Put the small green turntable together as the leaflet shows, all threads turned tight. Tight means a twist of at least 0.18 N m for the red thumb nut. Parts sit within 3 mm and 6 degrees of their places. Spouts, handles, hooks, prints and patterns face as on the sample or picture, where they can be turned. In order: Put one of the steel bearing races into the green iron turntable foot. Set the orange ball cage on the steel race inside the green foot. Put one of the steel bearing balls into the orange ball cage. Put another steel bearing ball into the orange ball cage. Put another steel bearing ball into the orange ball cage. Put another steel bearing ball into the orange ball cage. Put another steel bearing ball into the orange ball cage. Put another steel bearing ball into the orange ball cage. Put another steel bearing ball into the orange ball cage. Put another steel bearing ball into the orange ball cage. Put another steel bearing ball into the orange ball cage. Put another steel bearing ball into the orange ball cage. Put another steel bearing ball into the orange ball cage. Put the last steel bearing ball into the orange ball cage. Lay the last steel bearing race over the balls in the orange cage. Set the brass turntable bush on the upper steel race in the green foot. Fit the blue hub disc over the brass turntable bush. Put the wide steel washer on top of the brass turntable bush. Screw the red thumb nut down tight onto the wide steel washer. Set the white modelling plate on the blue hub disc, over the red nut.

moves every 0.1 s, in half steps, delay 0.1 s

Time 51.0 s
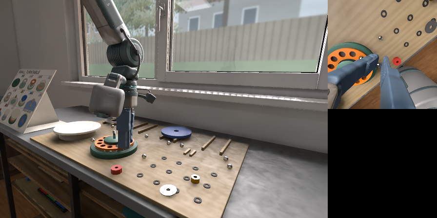C511 R471551363500599488497488401011e434415320

R443506523
R469514514
R486516507
hold
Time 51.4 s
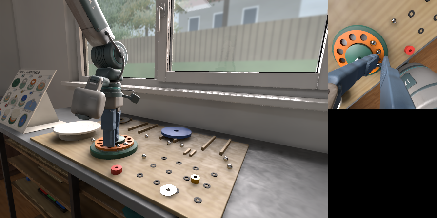C511 R461553367500600490497490401011e428414321

R500502498502500500500
hold
hold
hold
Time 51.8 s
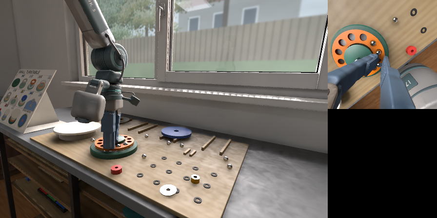C511 R461554367500600491497491400011e429415322

R498496500500500500510
R498496500500500500506
hold
hold
hold
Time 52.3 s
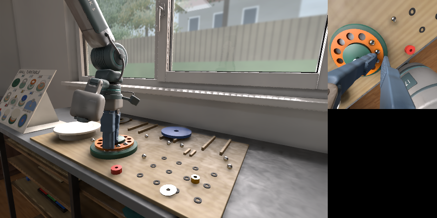C511 R461553366499600491497491400015e429415322

hold
hold
hold
R500488502
R498472504
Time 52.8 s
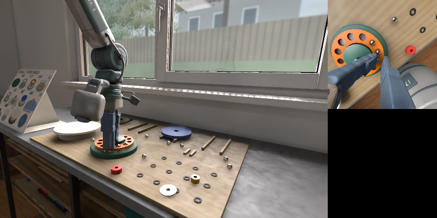C511 R461553367499600491497491400014e429415322

R496442506
R490428506498506500505
R469448527494520500500
R445486552488532501500
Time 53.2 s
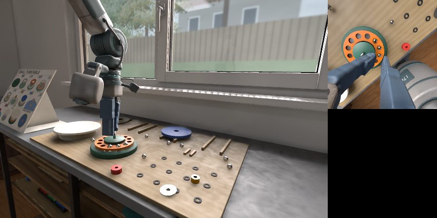C511 R460542368499600490494490401021e425412317

R431520568482540504500
R427534570483542505500
R431540566485540506500
R436538559487536507500
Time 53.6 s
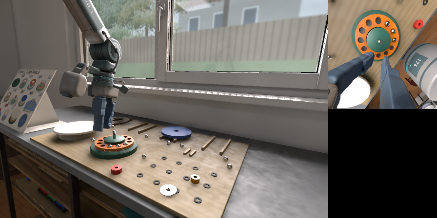C511 R446546382493598479467478408022e424417329

R448532547492530506500
R460526537494524505500
R476520521498516504500
R488518510
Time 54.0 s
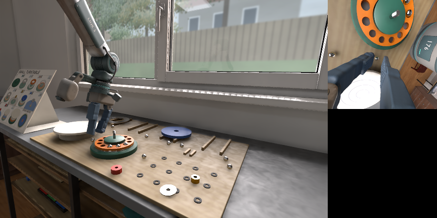C511 R436553391486596475451471418022e424424341

R497510502501502502500
hold
hold
hold
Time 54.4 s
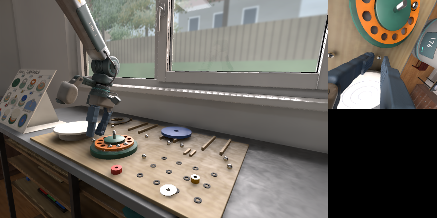C511 R435555392485596475449471419022e424426344

hold
hold
R500498497
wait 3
R497504495500500500494
R497512492
R496520491
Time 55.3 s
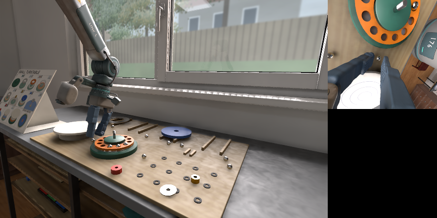C511 R435556392485596475449471419020e424426344

R497522492
R498520497
R499514498
hold
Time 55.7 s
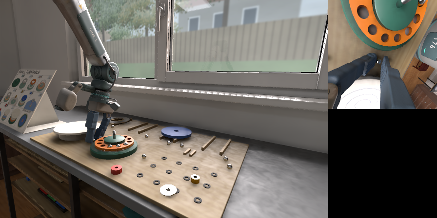C511 R435561391484596475449471419016e425428345

hold
R498500497500500500492
hold
R499500498500500500493
hold
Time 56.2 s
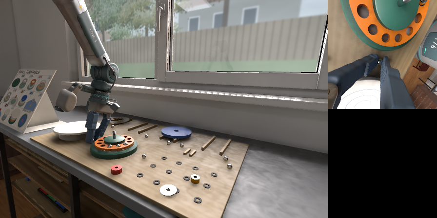C511 R435561391485596475449471419011e425428346

hold
R499500498500500500497
hold
hold
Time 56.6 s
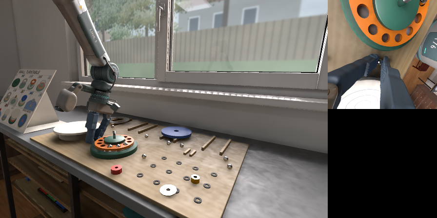C511 R435561391484596475449471419011e425428346

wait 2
R500490497
R503476493
R512458482503500498500
R525446466508500494500
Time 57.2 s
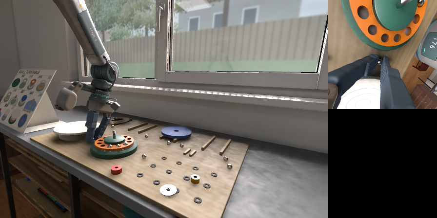C511 R435559391484596475449471419011e425427345

R544450445513500491500
R556462430518500490500
R559474426517500489500
R553484433515500490500
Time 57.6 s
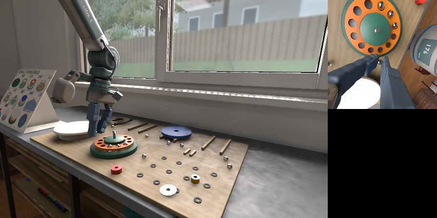C511 R443550381489598484448481417011e424418330

R541502449510500493500
R527520465506500494500
R512526482
R503522493
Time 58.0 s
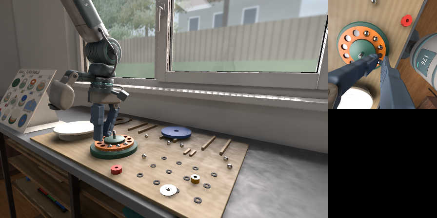C511 R452550370494600492447490416011e426413321

R498510497
hold
hold
R499498498
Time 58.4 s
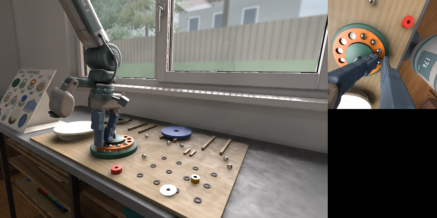C511 R453553369495600492447491416011e427414322

hold
hold
R499498498502500499506
hold
hold
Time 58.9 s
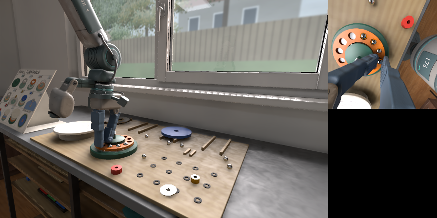C511 R453553369496600493447491416014e427414322

hold
hold
hold
R500488500
